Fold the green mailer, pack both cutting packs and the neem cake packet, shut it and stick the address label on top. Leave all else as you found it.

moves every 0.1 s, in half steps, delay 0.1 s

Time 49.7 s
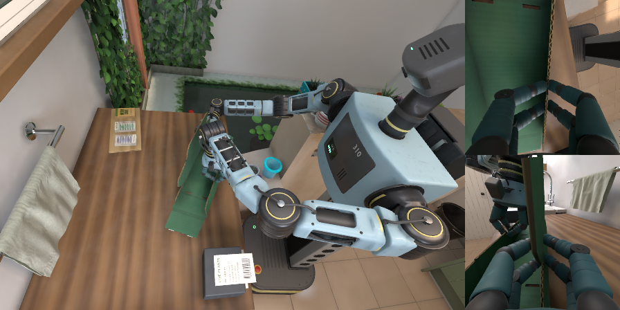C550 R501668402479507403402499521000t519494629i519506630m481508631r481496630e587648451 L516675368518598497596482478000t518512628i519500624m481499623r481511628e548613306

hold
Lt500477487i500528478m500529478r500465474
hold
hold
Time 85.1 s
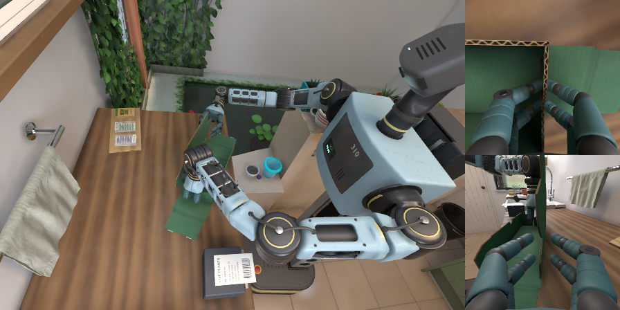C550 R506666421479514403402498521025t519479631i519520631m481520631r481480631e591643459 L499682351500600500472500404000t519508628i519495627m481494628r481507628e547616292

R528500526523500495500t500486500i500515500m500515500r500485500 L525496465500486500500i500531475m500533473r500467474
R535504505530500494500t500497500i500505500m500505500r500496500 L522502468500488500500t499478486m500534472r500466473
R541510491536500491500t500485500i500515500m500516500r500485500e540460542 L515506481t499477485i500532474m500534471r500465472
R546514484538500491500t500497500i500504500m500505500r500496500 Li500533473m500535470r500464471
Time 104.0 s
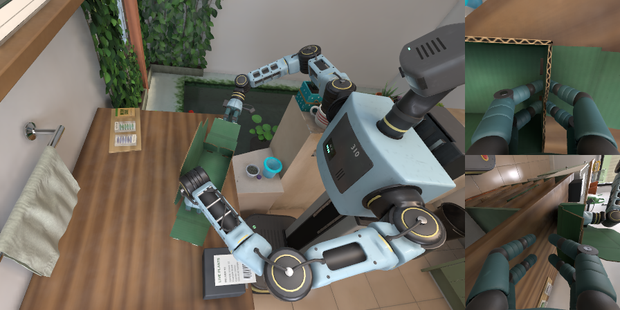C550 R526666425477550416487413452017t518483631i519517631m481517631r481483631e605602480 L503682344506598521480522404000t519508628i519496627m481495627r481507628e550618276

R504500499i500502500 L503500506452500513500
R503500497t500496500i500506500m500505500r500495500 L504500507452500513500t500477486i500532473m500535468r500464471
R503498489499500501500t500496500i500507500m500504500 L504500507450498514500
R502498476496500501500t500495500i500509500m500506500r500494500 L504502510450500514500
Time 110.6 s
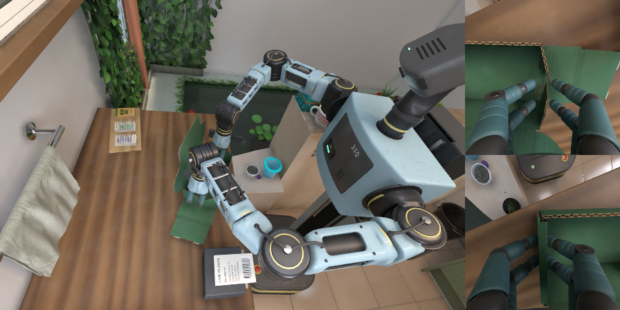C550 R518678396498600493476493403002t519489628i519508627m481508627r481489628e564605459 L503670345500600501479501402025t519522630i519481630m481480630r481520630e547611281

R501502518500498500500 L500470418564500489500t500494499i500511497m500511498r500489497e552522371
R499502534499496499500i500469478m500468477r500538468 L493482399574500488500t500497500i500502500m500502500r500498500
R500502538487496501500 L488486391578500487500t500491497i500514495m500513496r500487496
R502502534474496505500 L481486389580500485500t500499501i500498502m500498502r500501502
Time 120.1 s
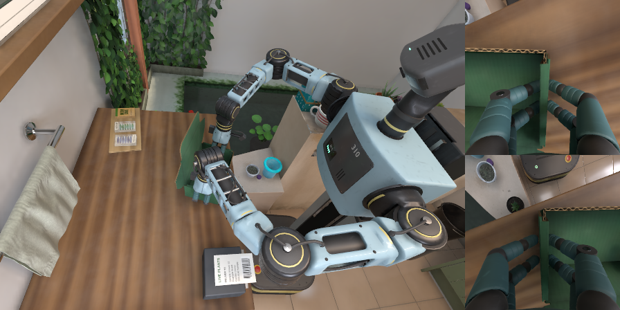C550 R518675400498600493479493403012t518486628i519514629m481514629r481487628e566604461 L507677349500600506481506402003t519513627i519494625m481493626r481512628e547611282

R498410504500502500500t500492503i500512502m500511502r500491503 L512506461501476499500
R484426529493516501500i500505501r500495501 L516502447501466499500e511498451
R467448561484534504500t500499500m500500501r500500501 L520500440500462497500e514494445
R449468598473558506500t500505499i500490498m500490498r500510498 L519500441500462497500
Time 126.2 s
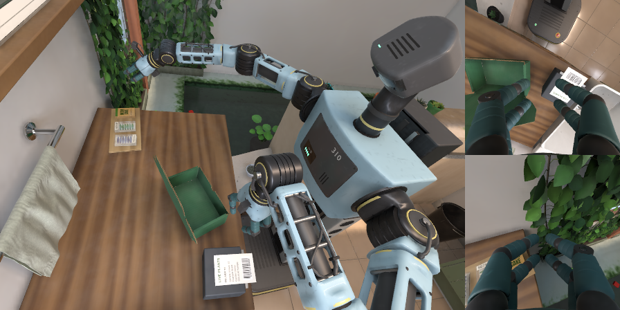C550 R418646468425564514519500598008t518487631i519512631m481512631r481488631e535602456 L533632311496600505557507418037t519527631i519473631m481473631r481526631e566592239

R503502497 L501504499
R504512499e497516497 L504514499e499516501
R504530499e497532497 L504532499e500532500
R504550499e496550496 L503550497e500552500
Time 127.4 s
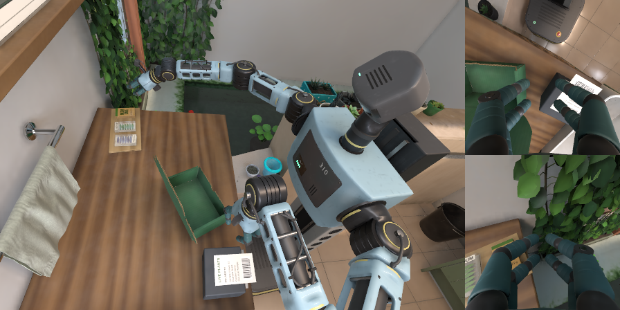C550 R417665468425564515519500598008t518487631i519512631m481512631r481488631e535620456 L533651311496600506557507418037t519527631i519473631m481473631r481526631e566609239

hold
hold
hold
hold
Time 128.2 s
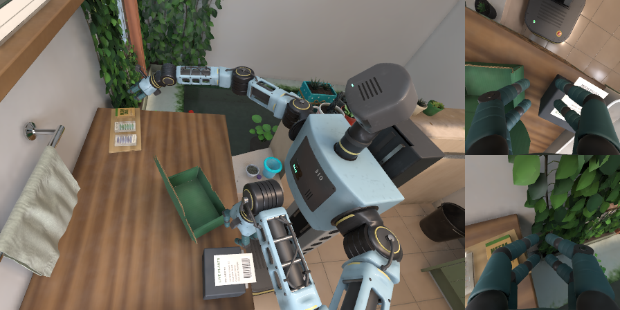C550 R417670468425564515519500598008t518487631i519512631m481512631r481488631e535625456 L533655311496600505557507418037t519527631i519473631m481473631r481526631e566614239

R509560478
R512542466
R517522459
R521506455 L504500499
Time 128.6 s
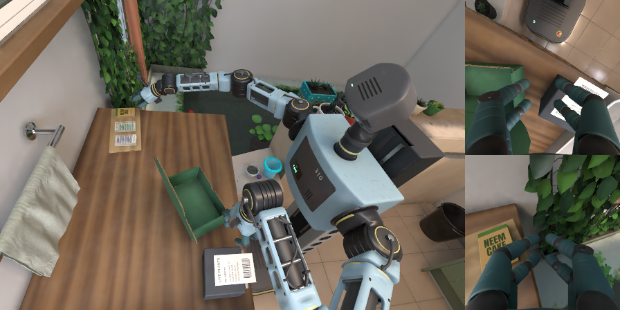C550 R418679465425564515519500598008t518487631i519512631m481512631r481488631e535628456 L533655311496600505557507418037t519527631i519473631m481473631r481526631e566614239

R521502453
R521502453
R518502452r500496502
R517502459r500494502
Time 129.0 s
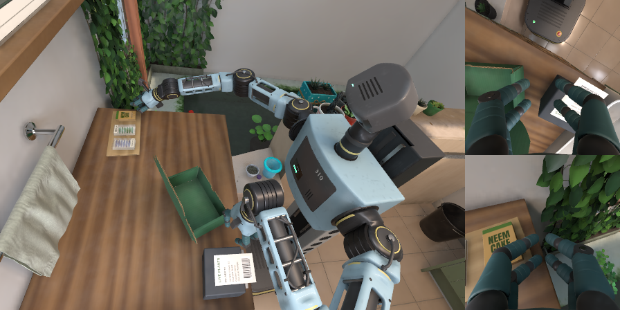C550 R421680458424564515519500598008t518487631i519512631m481512631r481492629e537628458 L533655311496600505557507418037t519527631i519473631m481473631r481526631e566614239

R512498469r500493503
R507480487r500492503
R503460503r500491503
R500440508e505476506
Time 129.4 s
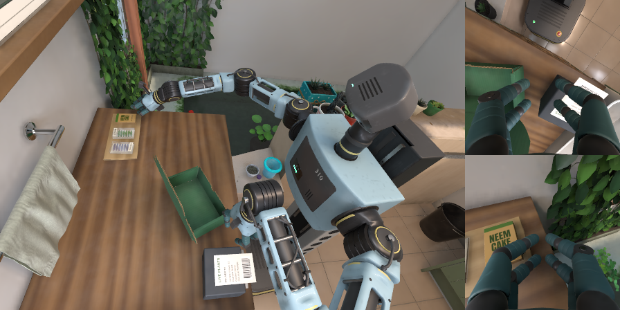C550 R423679454425564515519500598008t518487631i519512631m481512631r481489631e538628459 L533655311496600505557507418037t519527631i519473631m481473631r481526631e566614239

R503430503t500495500i500506500m500506500r500493500
R503434477500496494500t500494500i500507500m500507500
R503446448500490492500i500505500m500505500r500498499
R501466408500484486500t500491500i500509500m500510500r500493499
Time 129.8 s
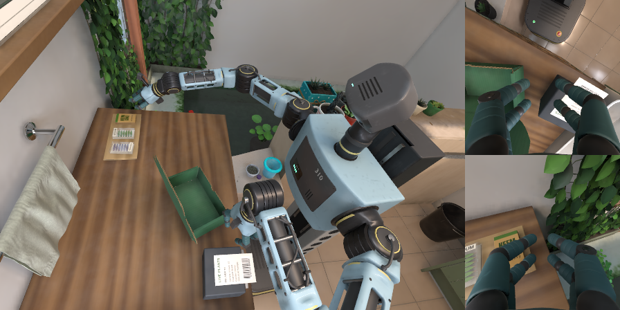C550 R423669454425565514518500598017t518483631i519517631m481517631r481481632e539625460 L533655311496600505557507418037t519527631i519473631m481473631r481526631e566614239

R504486378499480484500t500495500i500505500m500505500r500496500
R506500357499478482500t500489500i500512500m500512500r500489500
R505508347499476482500t500496500i500505500m500505500r500496500e456494451
R506514343499476482500t500488500i500513500m500513500r500487500
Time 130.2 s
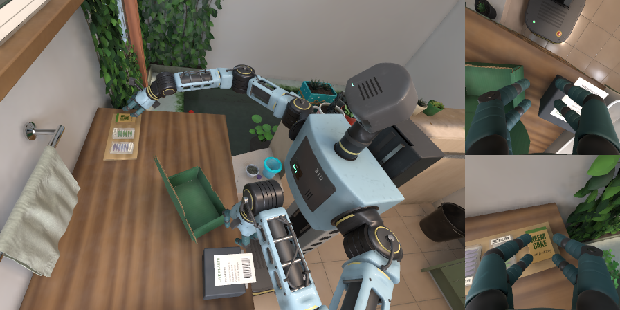C550 R423667435430571506508499600035t518474631i519525632m481525631r481475631e535623456 L533655311496600505557507418037t519527631i519473631m481473631r481526631e566614239

R506514343499478482500t500496500i500504500m500504500r500496500
R506512349501480483500t500488500i500513500m500512500r500487500
R506508360500480486500m500509500
R505506380500484489500
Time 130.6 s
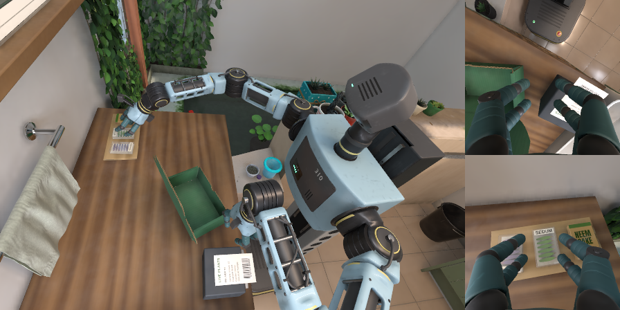C550 R423669411437578498496499600054t518465632i519535632m481534631r481465632e527623447 L533655311496600505557507418037t519527631i519473631m481473631r481526631e566614239

R506502401499488490500i500504499e471496443
R505500435
hold
hold
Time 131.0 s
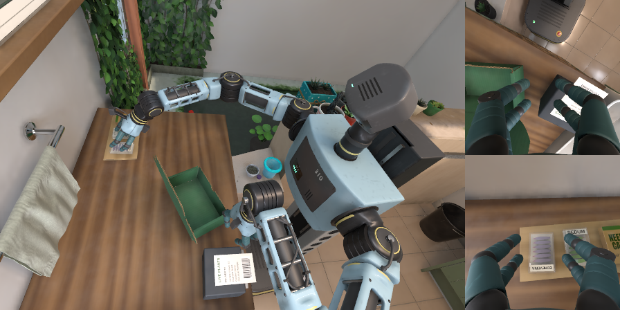C550 R423670396442581494490500599064t518460631i519541631m481540631r481460631e522623438 L533655311496600506557507418037t519527631i519473631m481473631r481526631e566614239

hold
hold
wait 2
R491522503500498500500t500502500i500496500m500496500r500503500
R483542505t500506499i500490499m500491499r500509499
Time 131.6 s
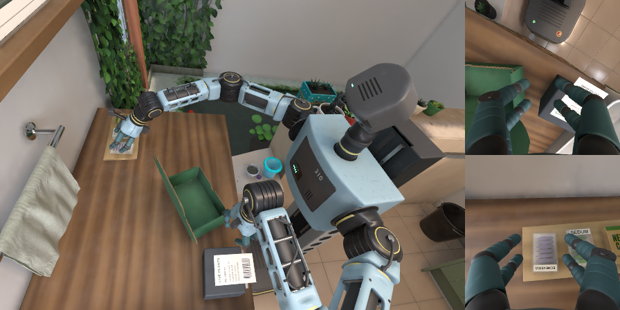C550 R423670395442581494489500599064t518460631i519541631m481540631r481459631e522622437 L533655311496600506557507418037t519527631i519473631m481473631r481526631e566614239

R480550505t500502500i500496500m500497500r500503500
R484542501t500499500i500502500m500502500r500499500
R493526501r500496500
hold
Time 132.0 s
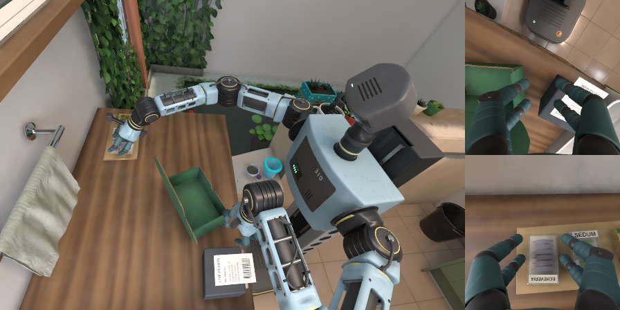C550 R420678396442581493488500599058t518462631i519537631m481537631r481463631e521626434 L533655311496600506557507418037t519527631i519473631m481473631r481526631e566614239

hold
Rt500505500i500495500m500495500r500505500
Rm500495500r500505500
hold
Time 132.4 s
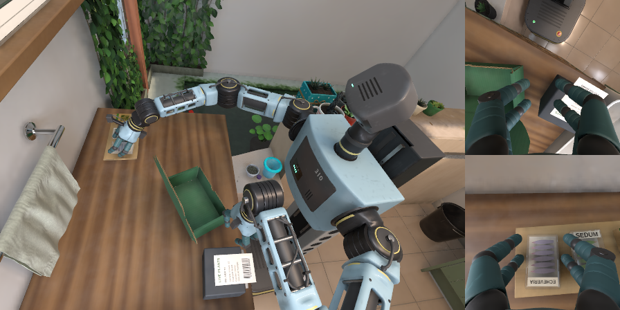C550 R420679396442581493488500599058t518463631i519538631m481537631r481463631e521626433 L533655311496600506557507418037t519527631i519473631m481473631r481526631e566614239

Rt500505500i500495500m500495500r500505500
Rt500505500i500495500m500495500r500505500
Rt500501500i500498500m500498500r500502500
Rt500503499i500494499m500493499r500507499
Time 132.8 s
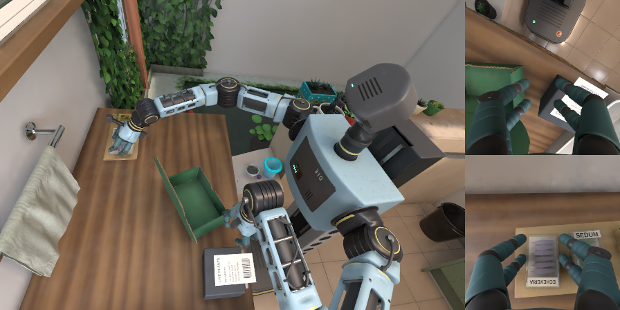C550 R420679396442581493488500599047t518469631i519532631m481534631r481466631e521626433 L533655311496600506557507418037t519527631i519473631m481473631r481526631e566614239

Rt500504499i500492499m500489498r500511498
hold
Rt500505499i500492499m500488498r500512498
Rt500498501i500504501m500496500r500504500
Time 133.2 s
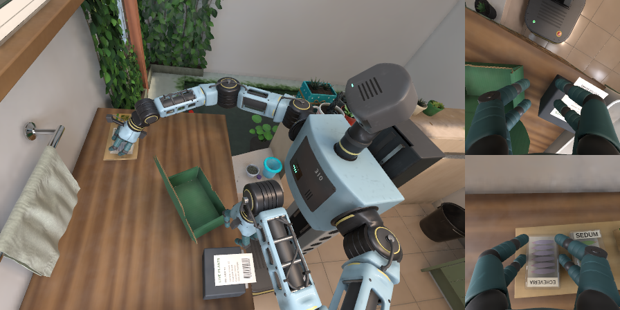C550 R420679396442581493488500599036t518473630i519525630m481533631r481467631e521626433 L533655311496600506557507418037t519527631i519473631m481473631r481526631e566614239

Rt500497501
Rm500495500r500505500
Rm500493499r500507499
hold
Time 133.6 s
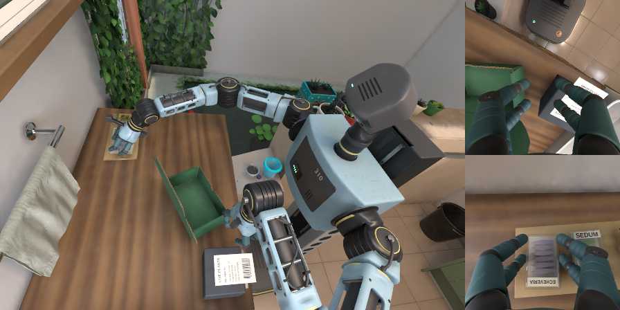C550 R420679396442581493488500599042t518470631i519529631m481534631r481466631e521626433 L533655311496600506557507418037t519527631i519473631m481473631r481526631e566614239

Rm500492499r500508499
Rm500491499r500509499
R503494500
R508474500m500490499r500510499
R518452499500498500500m500489499r500511499
R541442491503492494500
R567440484506484489500m500488499r500512499
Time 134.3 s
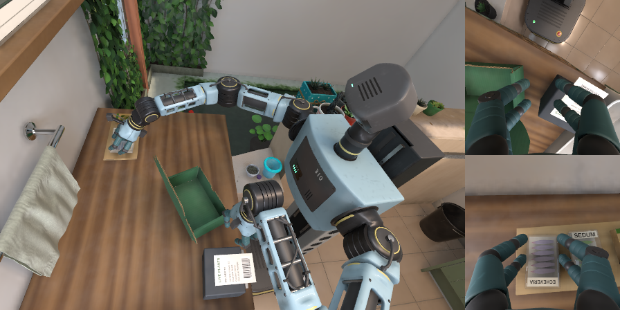C550 R420676396442581493488500599043t518470631i519530631m481533631r481467631e521625434 L533655311496600506557507418037t519527631i519473631m481473631r481526631e566614239

R601442476506478483500m500487498r500513498e524468554
R631442476506476483500e538466569 Le500500500
R651440476503478486500m500486497r500514498e549466578
R661438475503478489500m500485497
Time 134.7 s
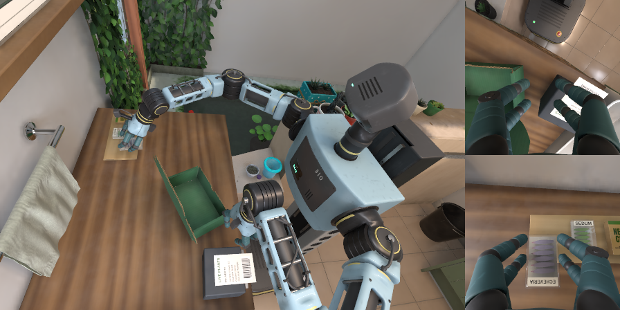C550 R433667392448585490479498598043t518470631i519530631m481533632r481467632e525620442 L533655311496600506557507418037t519527631i519473631m481473631r481526631e566614239

R665438471502480490500r500515497
R664440464500480492500m500485497r500516497
R663444454499480496500m500484497
R659452441497478497500r500517496
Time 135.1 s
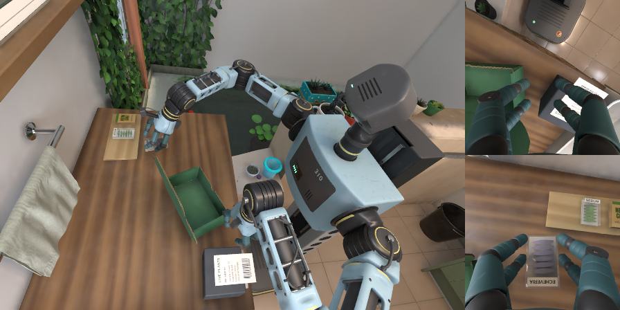C550 R458657388453587486468498595043t518470631i519530631m481533632r481467632e533617454 L533655311496600506557507418037t519527631i519473631m481473631r481526631e566614239

R650464420496478501500m500483496r500518496
R639480399496478504500m500482496e490486490
R613502377494480508500r500518496e463488458
R589524361493482510500m500481496r500519496e443492430
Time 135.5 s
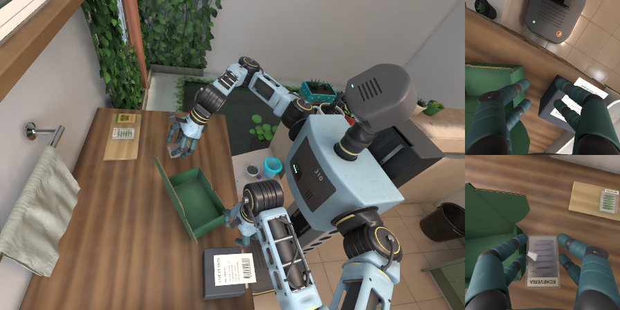C550 R481651376454586479458499591043t518470631i519530631m481533632r481467632e537615457 L533655311496600506557507418037t519527631i519473631m481473631r481526631e566614239

R565542353493484510500m500481495r500520495e430502412
R548548356493486510500m500480495e431506400
R543542374494488508500r500521495
R541532398494490505500m500479495
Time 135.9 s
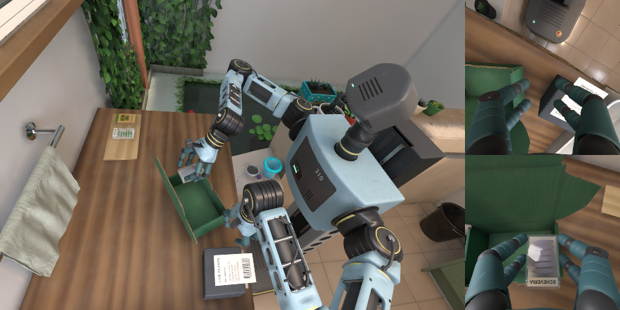C550 R493656354451583472450499587043t518470631i519530631m481533631r481467631e527614445 L533655311496600505557507418037t519527631i519473631m481473631r481526631e566614239

R533518433r500521494
Rm500478494r500522494
R509502486
Rm500477494r500523494
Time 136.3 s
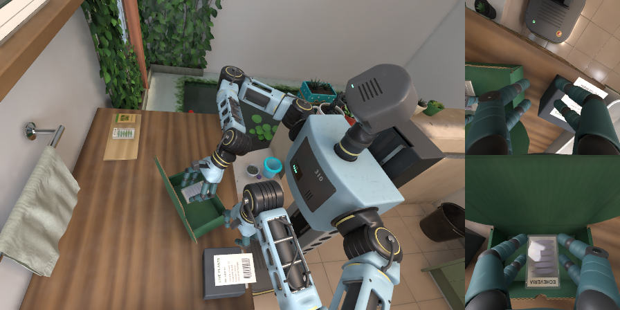C550 R498660341450581469447500585043t518470631i519530631m481533631r481467631e521616435 L533655311496600506557507418037t519527631i519473631m481473631r481526631e566614239

Rm500476494
Rr500524494
Rm500475493r500524493
Rr500525493
R501500501m500474493
R500500503r500526493
hold
Rm500473492
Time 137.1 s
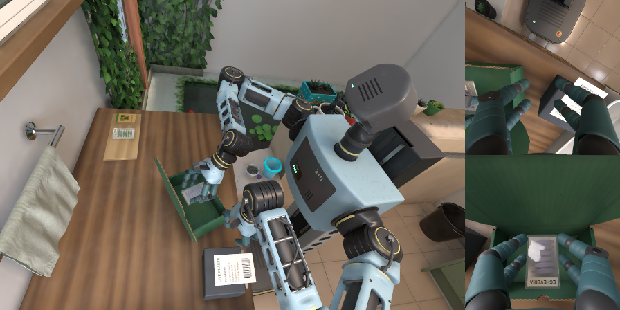C550 R498660341450581468446500584043t518470631i519530631m481533631r481468631e521616434 L533655311496600506557507418037t519527631i519473631m481473631r481526631e566614239

Rm500472492r500527492
hold
Rm500471492r500528492
Rm500471491
R503512500r500529491
R503534500m500470491
R503556500r500530491
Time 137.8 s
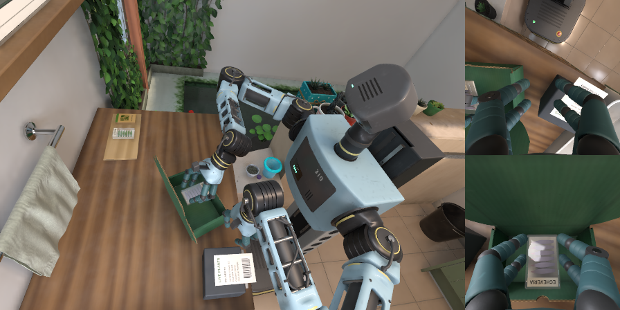C550 R498661341450581468446500584043t518470631i519530631m481533631r481468631e521616434 L533655311496600506557507418037t519527631i519473631m481473631r481526631e566614239

R501568501m500469490
R501572501e499528496
R501574501m500468490r500531490
R503566500
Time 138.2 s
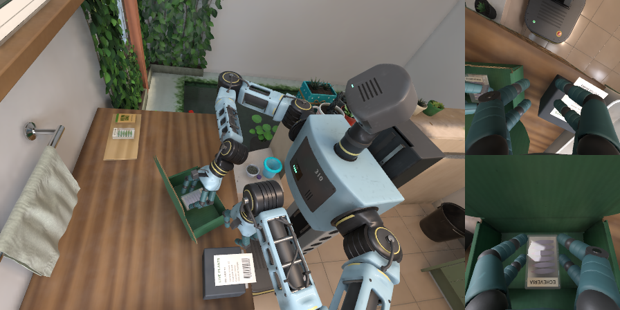C550 R497671341450581468446500584043t518470631i519530631m481533631r481468631e521621434 L533655311496600506557507418037t519527631i519473631m481473631r481526631e566614239

R504554502m500467489r500532490
R503536500
hold
Rm500466489r500533489
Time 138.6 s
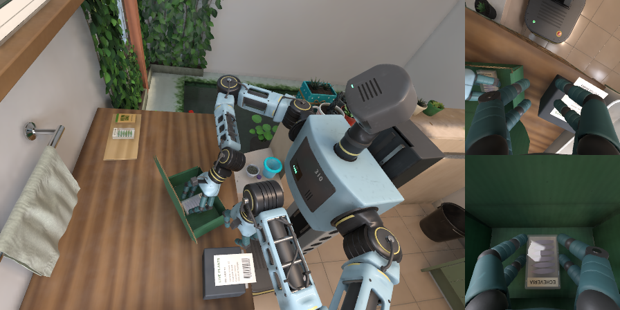C550 R497680341450581468446500584043t518470631i519530631m481532631r481468631e521625434 L533655311496600506557507418037t519527631i519473631m481473631r481526631e566614239

hold
Rm500465488r500534489
R501502501
Rm500464488r500535488
Rt500487500i500513500m500476493r500523494
Rm500478494r500521495
Rm500480495r500519495
